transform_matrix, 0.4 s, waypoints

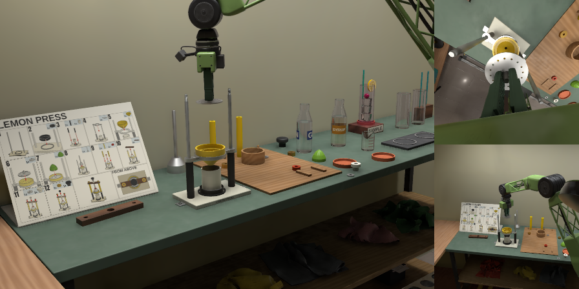R 854 261 280, 0 0 -100, 33 -95 0, 10. Base. Camera 238 1569 536, 40 -88 -25, -91 -41 -3
matrix: 0.946 0.325 -0.001 0.854 0.325 -0.946 -0.002 0.261 -0.001 0.001 -1.000 0.280; gripper: 0.010
base: 0.000 0.000 0.000

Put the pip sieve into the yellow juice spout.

matrix: 0.946 0.325 0.002 0.856 0.325 -0.946 0.000 0.264 0.002 0.000 -1.000 0.186; gripper: 0.008
